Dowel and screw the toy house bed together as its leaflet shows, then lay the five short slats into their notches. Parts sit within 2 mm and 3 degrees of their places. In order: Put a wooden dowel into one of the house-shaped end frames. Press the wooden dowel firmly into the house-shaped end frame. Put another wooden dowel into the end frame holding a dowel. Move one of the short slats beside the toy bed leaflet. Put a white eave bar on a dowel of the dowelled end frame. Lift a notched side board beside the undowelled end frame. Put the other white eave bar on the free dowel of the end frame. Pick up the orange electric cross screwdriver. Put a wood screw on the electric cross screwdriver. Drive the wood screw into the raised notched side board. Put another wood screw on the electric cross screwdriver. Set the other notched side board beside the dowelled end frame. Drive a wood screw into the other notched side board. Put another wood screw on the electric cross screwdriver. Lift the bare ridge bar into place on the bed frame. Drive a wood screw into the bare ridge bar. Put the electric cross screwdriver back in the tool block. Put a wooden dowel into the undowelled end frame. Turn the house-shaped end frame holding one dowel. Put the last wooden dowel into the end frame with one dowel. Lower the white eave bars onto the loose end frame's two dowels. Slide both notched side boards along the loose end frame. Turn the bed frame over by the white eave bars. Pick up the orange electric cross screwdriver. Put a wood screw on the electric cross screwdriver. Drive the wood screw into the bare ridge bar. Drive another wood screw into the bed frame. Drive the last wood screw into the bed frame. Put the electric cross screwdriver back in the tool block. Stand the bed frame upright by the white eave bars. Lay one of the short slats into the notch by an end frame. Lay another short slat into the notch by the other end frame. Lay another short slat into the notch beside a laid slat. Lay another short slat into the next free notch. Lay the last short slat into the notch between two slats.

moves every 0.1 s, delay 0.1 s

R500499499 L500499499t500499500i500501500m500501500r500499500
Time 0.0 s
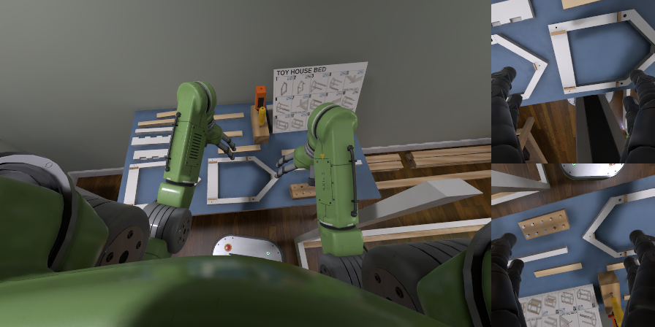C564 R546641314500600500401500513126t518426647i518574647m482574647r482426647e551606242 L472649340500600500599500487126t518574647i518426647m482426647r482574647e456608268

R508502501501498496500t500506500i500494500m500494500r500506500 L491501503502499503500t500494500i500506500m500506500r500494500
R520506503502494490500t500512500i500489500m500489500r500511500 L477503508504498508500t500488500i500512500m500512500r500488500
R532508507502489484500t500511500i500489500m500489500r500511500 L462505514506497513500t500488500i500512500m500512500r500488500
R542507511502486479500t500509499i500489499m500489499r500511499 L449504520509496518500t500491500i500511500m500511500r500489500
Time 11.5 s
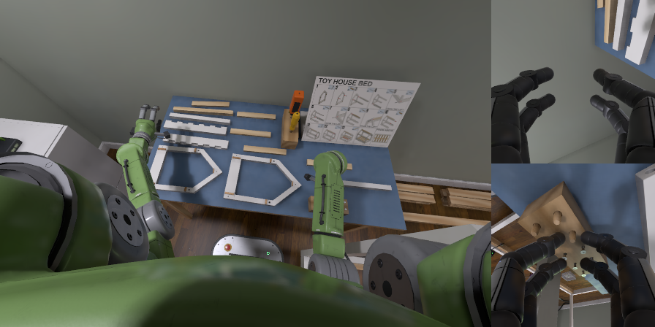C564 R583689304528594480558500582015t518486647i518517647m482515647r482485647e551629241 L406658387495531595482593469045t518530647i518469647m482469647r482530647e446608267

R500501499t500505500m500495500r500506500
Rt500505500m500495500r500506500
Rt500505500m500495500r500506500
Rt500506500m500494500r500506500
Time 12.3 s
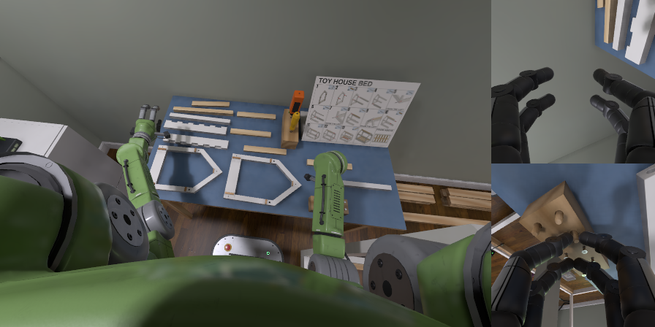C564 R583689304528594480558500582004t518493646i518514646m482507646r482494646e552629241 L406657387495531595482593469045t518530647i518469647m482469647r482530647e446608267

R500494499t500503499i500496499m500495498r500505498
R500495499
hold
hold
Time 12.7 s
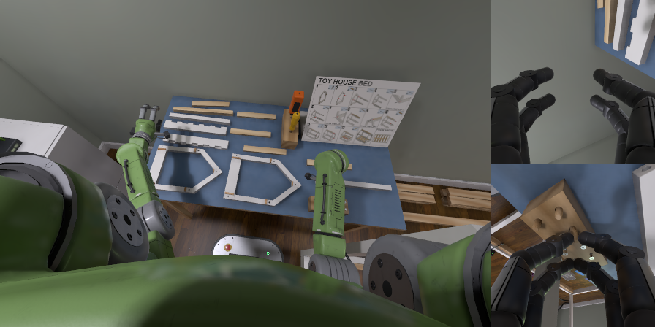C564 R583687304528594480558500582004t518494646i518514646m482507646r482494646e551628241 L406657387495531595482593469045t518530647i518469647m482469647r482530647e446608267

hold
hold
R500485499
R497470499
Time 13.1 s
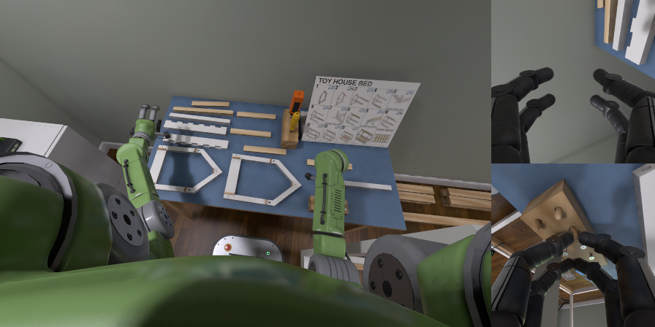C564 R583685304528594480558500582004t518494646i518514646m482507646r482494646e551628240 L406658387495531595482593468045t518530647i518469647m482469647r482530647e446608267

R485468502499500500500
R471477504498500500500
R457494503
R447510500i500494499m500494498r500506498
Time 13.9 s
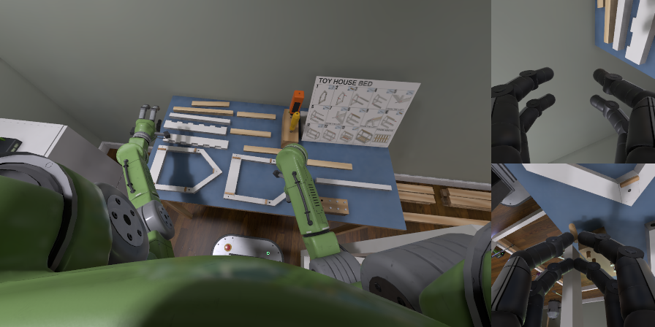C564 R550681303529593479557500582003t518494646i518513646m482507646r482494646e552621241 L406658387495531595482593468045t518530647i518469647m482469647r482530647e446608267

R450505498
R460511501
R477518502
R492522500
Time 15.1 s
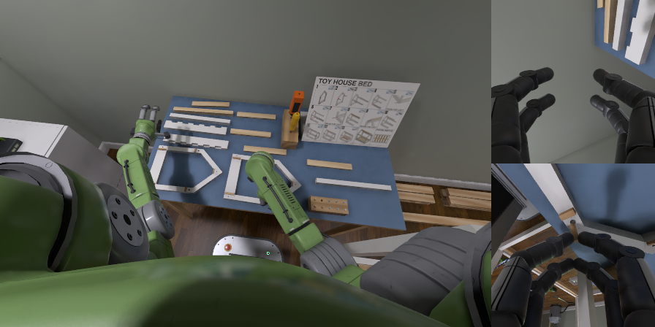C564 R530690303528594480557500582004t518494646i518513646m482507646r482494646e549623248 L406658387495531595482593469045t518530647i518469647m482469647r482530647e446608267

hold
R500501500
R501502499
R501503498
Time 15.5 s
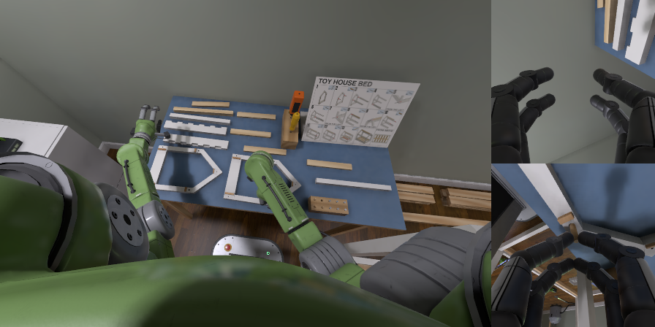C564 R530691304528594480557500582004t518494646i518513646m482507646r482494646e548623248 L406658387495531595482593469045t518530647i518469647m482469647r482530647e446608267

R501503498
hold
R501501499
hold
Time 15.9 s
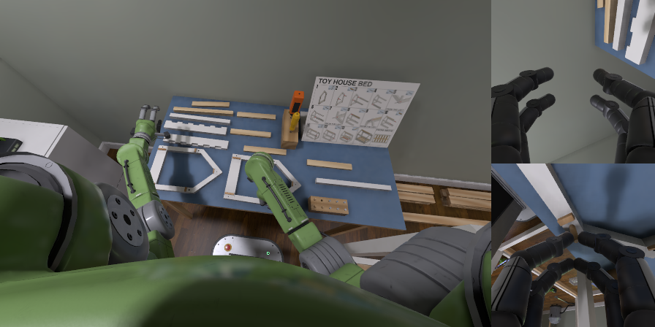C564 R530692304528594480557500582004t518494646i518513646m482507646r482494646e548623248 L406658387495531595482593469045t518530647i518469647m482469647r482530647e446608267

hold
hold
hold
hold
R501499498
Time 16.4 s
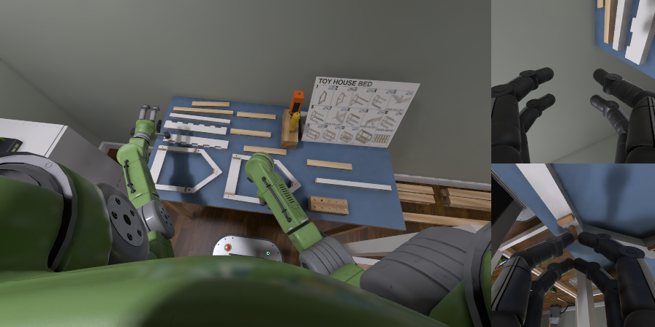C564 R530692304528594480557500582004t518494646i518513646m482507646r482494646e548623248 L406658387495531595482593469045t518530647i518469647m482469647r482530647e446608267

hold
hold
R500500499
hold
Rt500502499i500497499m500496498r500504498
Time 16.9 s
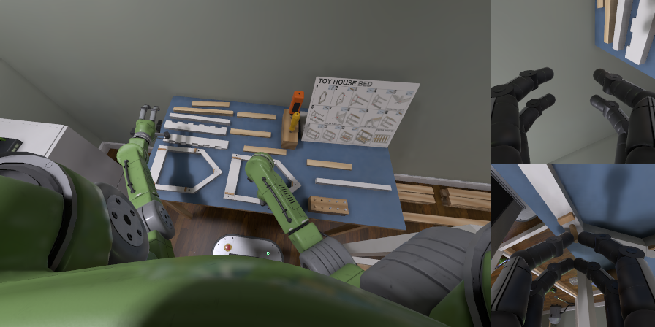C564 R530692304528594480557500582004t518494646i518513646m482507646r482494646e548623248 L406658387495531595482593469045t518530647i518469647m482469647r482530647e446608267

Rt500501500i500499500m500499500r500501500
Rt500499500i500501500m500501500r500499500
Rt500499500i500501500m500501500r500499500
Rt500498500i500502500m500502500r500498500
Rt500497500i500503500m500503500r500497500
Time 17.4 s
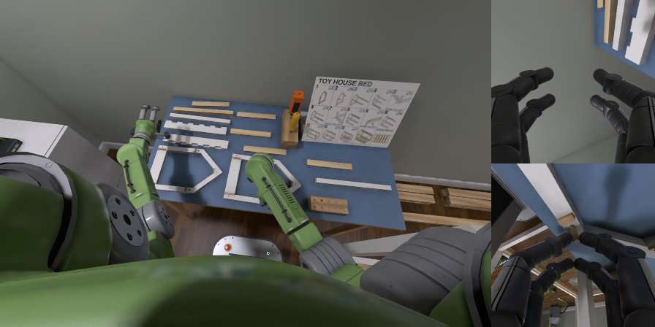C564 R530692304528594480557500582006t518492647i518515646m482508647r482493647e548623248 L406658387495531595482593469045t518530647i518469647m482469647r482530647e446608267

Rt500494500i500505500m500506500r500494500
Ri500503500r500494500
Ri500501500
Ri500498500
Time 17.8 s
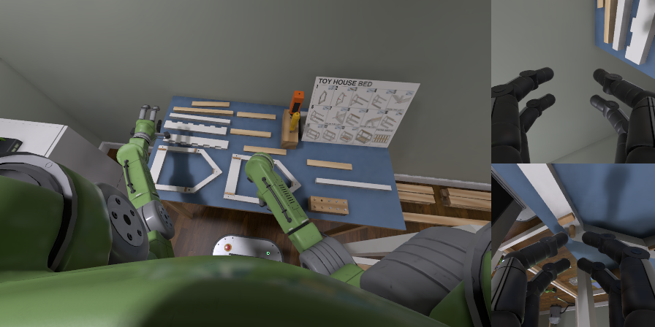C564 R530692304528594480557500582016t518486647i518518646m482514647r482487647e548623248 L406658387495531595482593469045t518530647i518469647m482469647r482530647e446608267

R500499499i500497500
R500496499i500496500
R501494499
R502491501
R503490502500500499500t500499500
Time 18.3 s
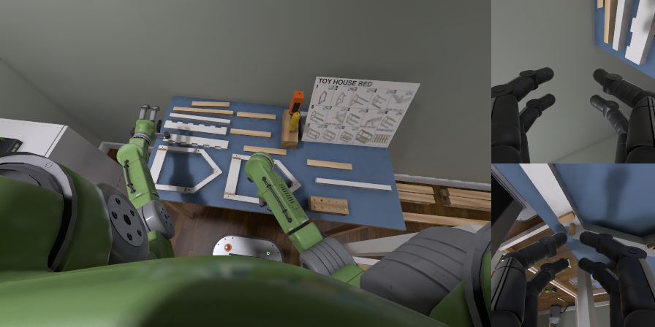C564 R530691303528594480557500582013t518486647i518515646m482514647r482486647e548623248 L406658387495531595482593469045t518530647i518469647m482469647r482530647e446608267

R503493501
hold
hold
Rt500503500i500499501m500497500r500503500
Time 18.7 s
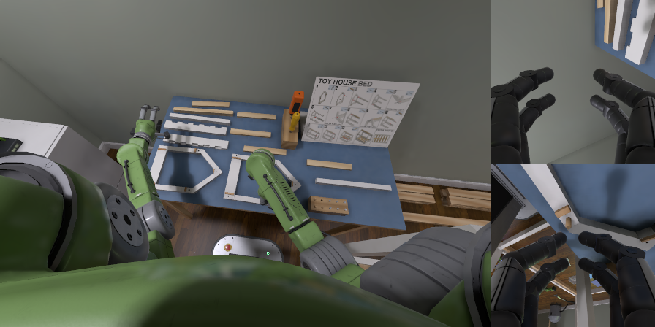C564 R531688304529594480557500582013t518485647i518514646m482514647r482486647e548622248 L406658387495531595482593469045t518530647i518469647m482469647r482530647e446608267

Rt500505500i500496501m500495500r500505500
Rr500505500
Rt500505500i500494500m500495500r500505500
Rt500505500i500494500m500495500r500505500
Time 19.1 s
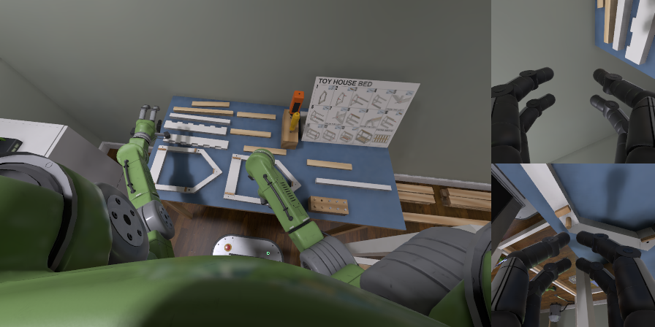C564 R531688304529594480557500582005t518490647i518511647m482510647r482490647e548622248 L406658387495531595482593469045t518530647i518469647m482469647r482530647e446608267

Rt500505500i500494500m500495500r500505500
R500500499t500504498i500493497m500494497r500507497
R500502499t500517490i500474485m500475485r500526485
R500504499t500523486i500467478m500467478r500533478
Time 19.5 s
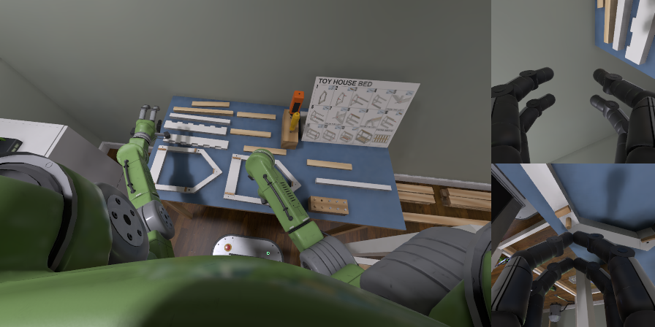C564 R531688304529594480557500582000t518494646i518506646m482506646r482495646e548622249 L406658387495531595482593469045t518530647i518469647m482469647r482530647e446608267

R501505499t500516492i500477487m500476487r500524487
R501505499t500508497i500487494m500487494r500513494
R501505498t501501500i500496499m500496499r500503499
R501506498i500497498m500497498r500503498
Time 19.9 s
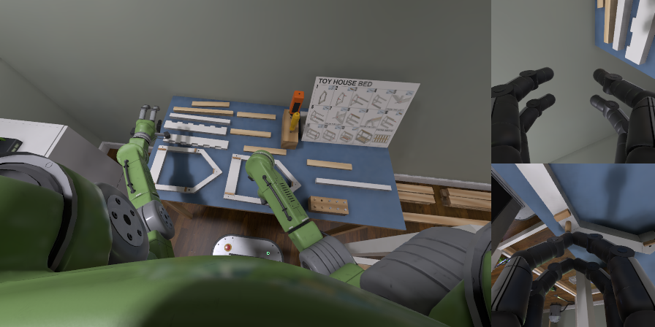C564 R531691304529594480557500582000t518495646i518505646m482506646r482495646e548623249 L406658387495531595482593469045t518530647i518469647m482469647r482530647e446608267

R501507498t501508495i500487493m500487493r500513493
R502509498t501522485i500466475m500467476r500534475
R502512498t501533472i500453454m500454455r500546454
R503513499t501533472i500453452m500454452r500546451
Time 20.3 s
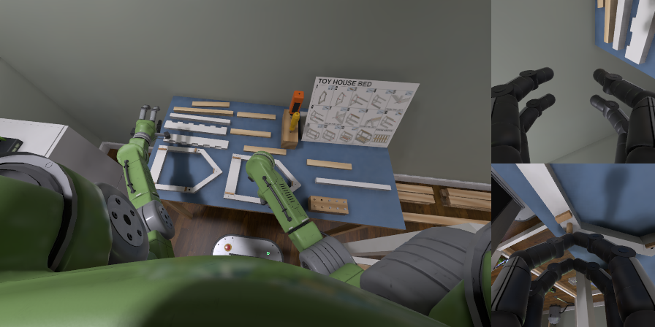C564 R531692305528594481557500582000t517496643i518506645m482505645r482495645e548623250 L406658388495531595482593469045t518530647i518469647m482469647r482530647e447609268

R504514499t502531473i500454453m500455453r500545453
R504515499t502525481i500458462m500460463r500540463
Rt502486506i500506502m500506503r500494503
Rt501487508m500503503r500497503
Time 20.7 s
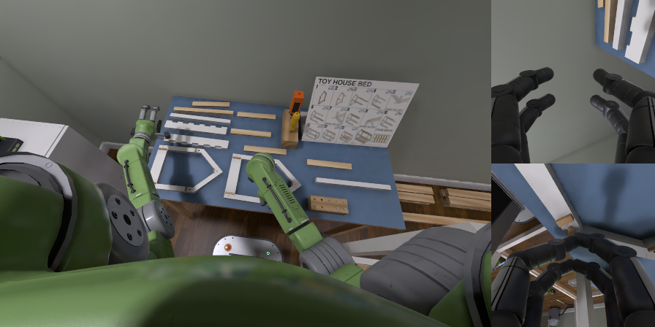C564 R531694305528594482557499582000t518501638i518506644m482505644r482495644e548624249 L406658388495531595482593469045t518530647i518469647m482469647r482530647e447609268

R503508497t501487508r500499502
Rt500495504m500499501
Rt500501501m500498500r500502500
R500497497t500502501r500502500
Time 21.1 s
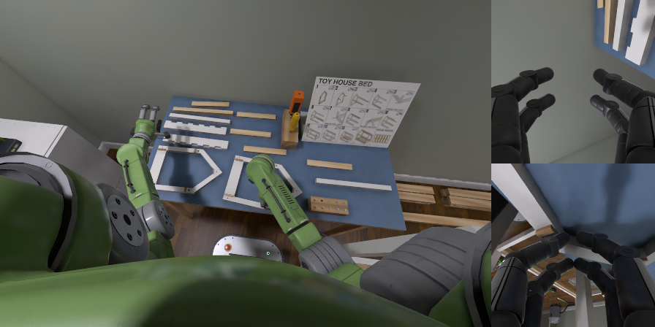C564 R531696304529594480557500582005t518490646i518511647m482507647r482493647e548625248 L406658387495531595482593469045t518530647i518469647m482469647r482530647e446608267

R501492499t500503501m500498500
R501488500t500503500e501499499
R500484500t500503498i500495498m500494497r500506497e501499499
R500483499t500519489i500471484m500470482r500530482e500496500
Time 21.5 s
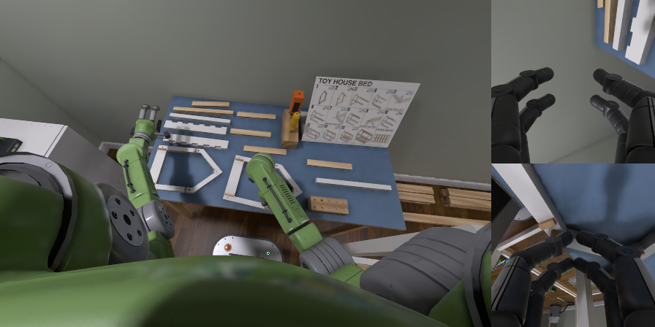C564 R531692304529594480557500582002t518493647i518511647m482507647r482493647e548624248 L406658387495531595482593469045t518530647i518469647m482469647r482530647e446608267

R501485499t500531478i500454465m500455462r500546461
R501489499t500534472i500453456m500451451r500550450
R500494499t500528478i500460466m500457461r500544460
Rt500522484i500467475m500463471r500537470
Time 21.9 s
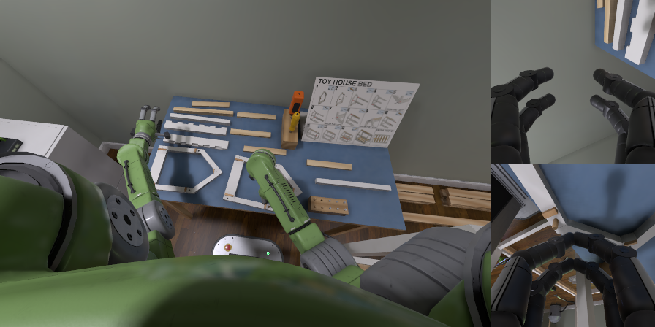C564 R531687304529594481557500582000t518497644i518506644m482505645r482496646e549622248 L406658387495531595482593469045t518530647i518469647m482469647r482530647e446609267

Rt500515490i500474483m500471480r500530479
Rt500509494i500483490m500480487r500521486
R500501497t500502498i500493496m500489493r500512493
R497505489500501501500t500496501i500503501m500499499r500501499
R495507484t500496501i500504501m500500499r500500499
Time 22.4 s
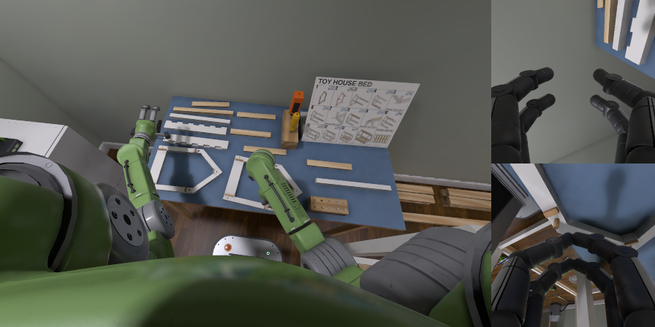C564 R531687303528594480558500582000t518494644i518506644m482506645r482495645e549622247 L406658387495531595482593468045t518530647i518469647m482469647r482530647e446609267

R497505489t500493502i500507503m500505501r500496501
Rt500496502i500503503m500503501
R500502499i500501502m500503501
R500504500i500498501r500499501
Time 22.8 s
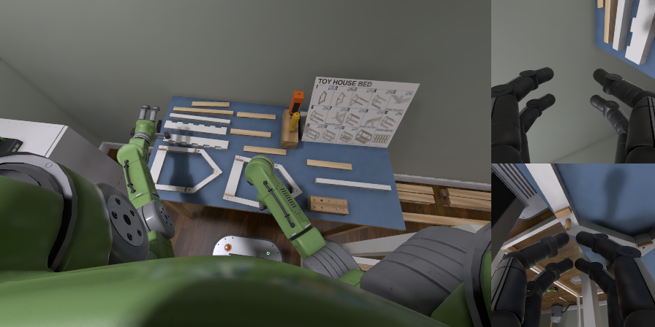C564 R530689300528594480558500581008t518488646i518512647m482510646r482492646e550623245 L406658387495531595482593469045t518530647i518469647m482469647r482530647e446609267

R501505499t500502500i500495499m500499500r500501500
R501506498t500503500i500495499r500502500
R501505499t500503500m500503500r500503500
R501505499t500503500m500503500
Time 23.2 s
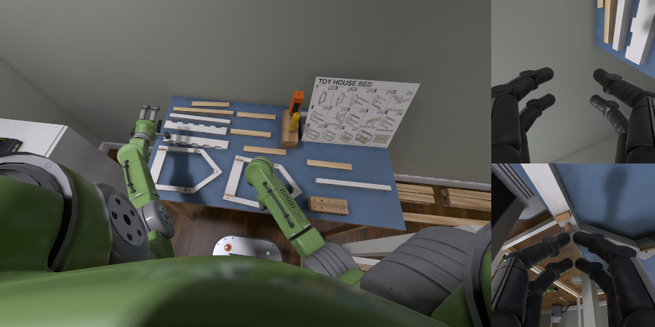C564 R530692299528594480558500581001t518490646i518507647m482509646r482492647e550623245 L406658387495531595482593468045t518530647i518469647m482469647r482530647e446609267

R501506498t500504500i500498500r500502500
R502507498m500502500
R503509499r500501500
R504512499t501500500i500496498m500498499r500503499
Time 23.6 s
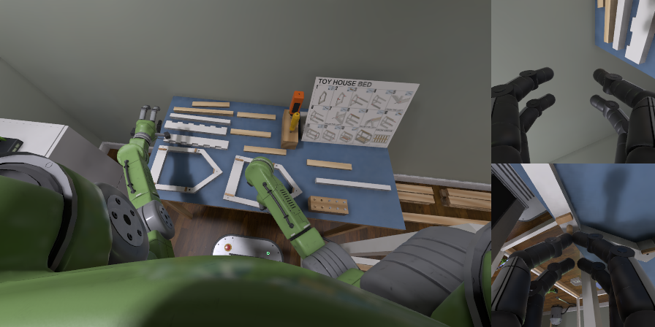C564 R529693300527594481558500582000t517493646i518507647m482513646r482494647e550624246 L406658388495531595482593469045t518530647i518469647m482469647r482530647e447609268

R504514499t502516491i500473483m500474486r500526484
R505515498t503529480i500456463m500456468r500542464
Rt503535474i500452452m500452458r500546454
Rt503534476i500454457m500455462r500543458
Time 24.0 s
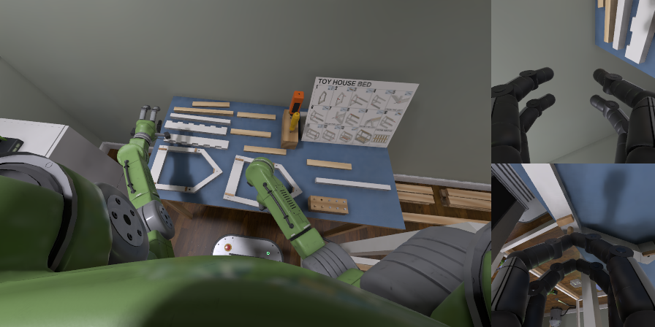C564 R529693301526595481557500582000t516494643i518503645m482508644r482499644e550624247 L406658388495531595482593469045t518530647i518469647m482469647r482530647e447609269

Ri500454456m500455462r500544458
Rt503534475i500453455m500455461r500544457
R505509499t503533476i500454456m500456462r500543458
R505496499t503523487i500467475m500468479r500530477
R506479500t501502499i500494495m500492497r500503496
R508459501500503499500t501489503i500512501m500508502r500486502
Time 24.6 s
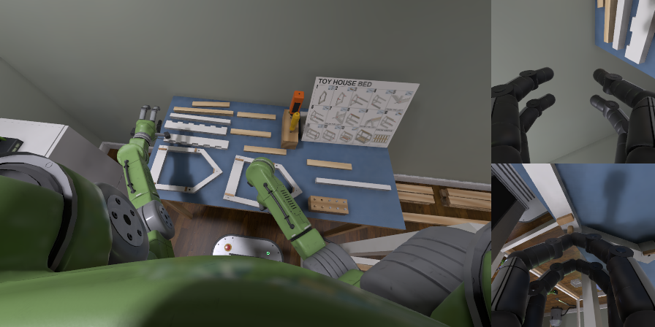C564 R530691299527594480558501582000t518495643i518504645m482508644r482498644e551622244 L406658387495531595482593469045t518530647i518469647m482469647r482530647e447609267

R516451500500505499500t501489503i500512501m500509502r500486502
R533460501499507499500i500511502
R549474504499508499500m500505502
R557485506500507499500m500502501
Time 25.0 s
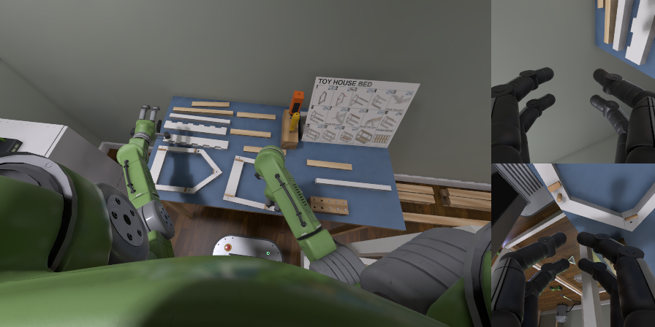C564 R537675300526594479563500578014t518484646i518514646m482515646r482486646e551616242 L406658387495531595482593469045t518530647i518469647m482469647r482530647e446609267

R560493506500506499500
R560499506499507499500e499502502
R555507505500507499500
R544518504500507498500
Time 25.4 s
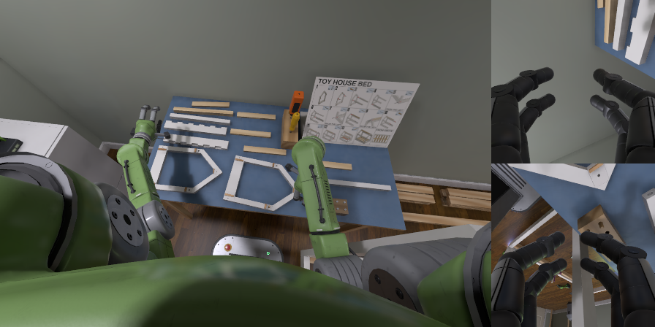C564 R565672303522594475572502569017t519483647i518516647m482517647r482484646e552616242 L406658387495531595482593469045t518530647i518469647m482469647r482530647e446609267

R530527502500506498500
R515530500
R505526499501501499500
R501514499
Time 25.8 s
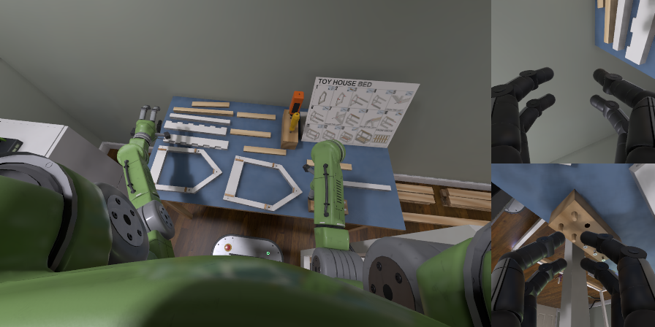C564 R576683303521594473577501564017t519483647i518516647m482517647r482484646e552622244 L406658387495531595482593468045t518530647i518469647m482469647r482530647e446609267

hold
hold
hold
R500504500501500500500
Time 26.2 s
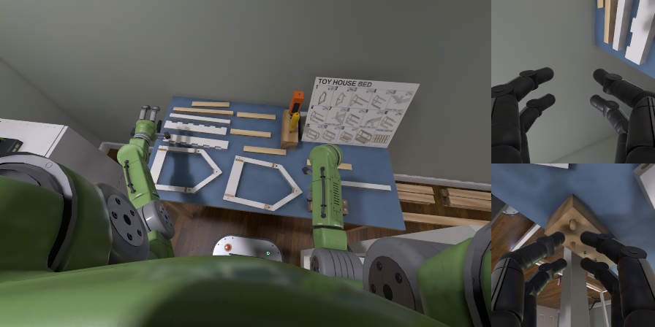C564 R576685304522594473577500564017t519483647i518516647m482517647r482484646e552623244 L406658387495531595482593469045t518530647i518469647m482469647r482530647e446609267

R499508501
R500510500
R500509500
R500507499
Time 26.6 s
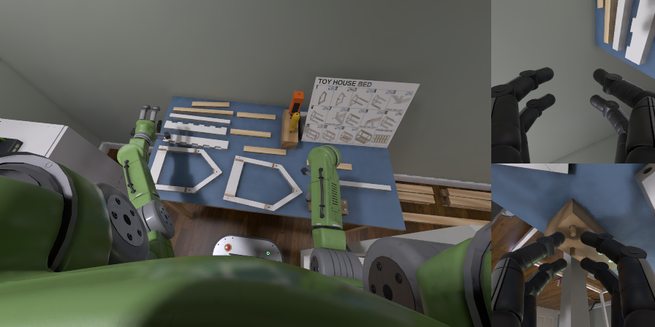C564 R576689304522594474577500564017t519483647i518516647m482517647r482484646e552624244 L406658387495531595482593469045t518530647i518469647m482469647r482530647e446609267

R500505499
hold
R500501499
hold
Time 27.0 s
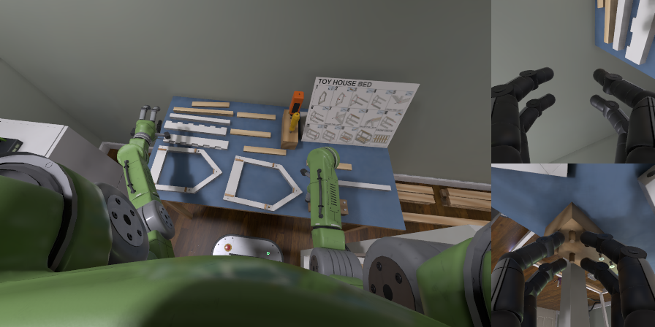C564 R576690304522594474577500564017t518483647i518516646m482517647r482484646e552624245 L406658387495531595482593469045t518530647i518469647m482469647r482530647e446609267

hold
Rt500501500i500499500m500499500
Rt500505500i500495500m500495500r500504500
hold
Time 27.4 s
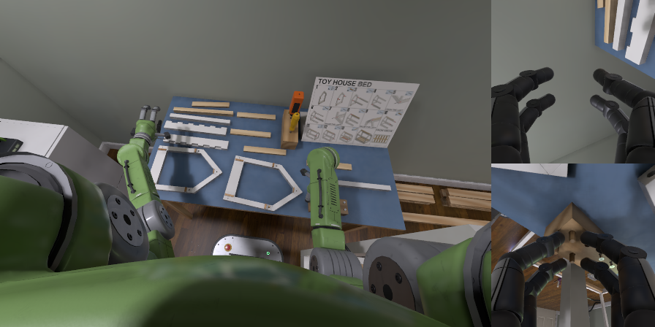C564 R576690304522594474577500564016t518484647i518516646m482516647r482484646e552624245 L406658387495531595482593469045t518530647i518469647m482469647r482530647e446609267

Rt500505500m500495500r500504500
Rt500505500i500495500m500495500r500504500
Rt500505500i500495500m500495500r500504500
Rt500505500i500495500m500495500r500504500
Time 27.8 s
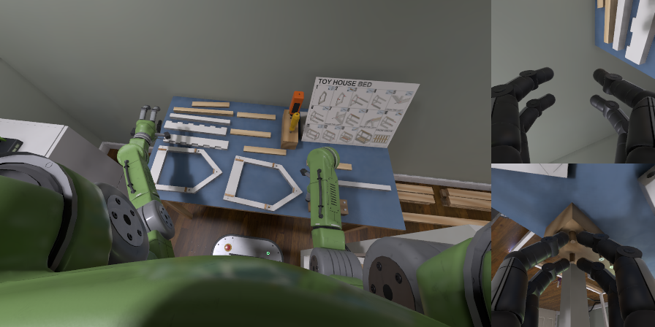C564 R576690304522594474577500564007t518489647i518512647m482511647r482488646e552624244 L406659387495531595482593469045t518530647i518469647m482469647r482530647e446609267

Rt500500499i500500499m500495500r500504500
Rt500500499i500500499m500496500r500504500
R501502498t500502499i500498499m500499500r500502500
Rt500506499i500493498m500495497r500505498
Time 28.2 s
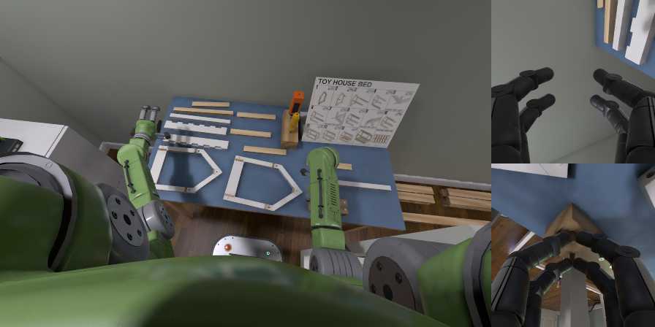C564 R576690304522594474577500564005t518490646i518511646m482506647r482492647e552624244 L406659387495531595482593469045t518530647i518469647m482469647r482530647e446609267

Rt500507498i500491497m500492496r500507496
hold
Ri500491497r500506497
hold
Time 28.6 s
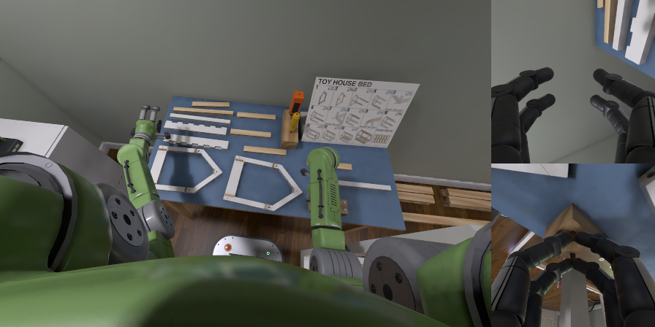C564 R576690304522594474577500564003t518491647i518510646m482505646r482493646e552624244 L406659387495531595482593469045t518530647i518469647m482469647r482530647e446609267

hold
R501499499
R501497499
R501495499i500494498m500495498r500505498
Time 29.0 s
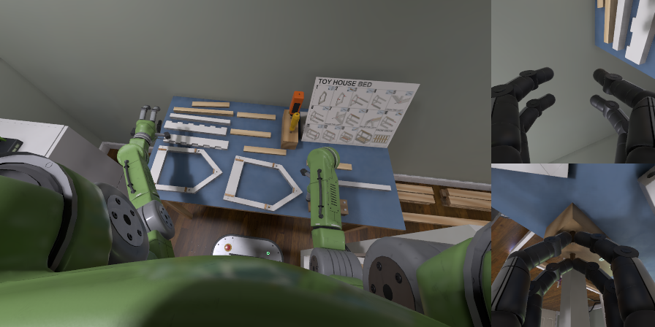C564 R576690304522594474577500564001t518492647i518508646m482505646r482493646e552624244 L406659387495531595482593469045t518530647i518469647m482469647r482530647e446609267

R501494498t500503499i500498499m500496498r500503498
R500495498i500498499
Ri500498499
Ri500497499r500505499
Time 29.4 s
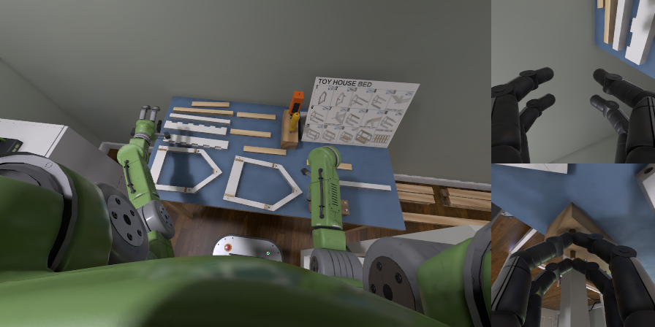C564 R576688304522594474577500564000t518494646i518506645m482505646r482492646e552624244 L406658387495531595482593469045t518530647i518469647m482469647r482530647e446609267

Rt500503499i500496499m500495498
Ri500495498m500494498r500506498
Rt500504498i500494497m500493497r500507497
Rt500504499i500495498m500494498r500506498
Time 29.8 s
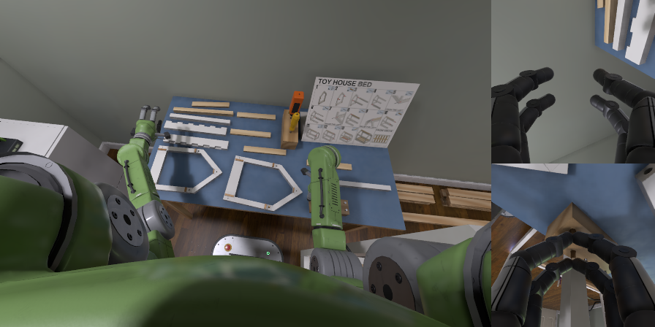C564 R576688304522594474577500564000t518494646i518506646m482505646r482493646e552623244 L406659387495531595482593469045t518530647i518469647m482469647r482530647e446609267

Rt500503499i500497499m500496498r500504498
R501500499
hold
hold
hold
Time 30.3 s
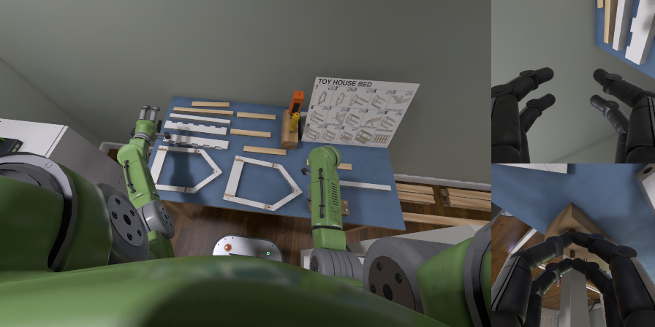C564 R576688304522594474577500564000t518494646i518507646m482505646r482492646e552624244 L406658387495531595482593469045t518530647i518469647m482469647r482530647e446609267

Rt500502499
Rt500501499i500498499m500498499r500502499
Rt500496500i500503500m500504500r500497500
Rt500491500i500509500m500510500r500492500
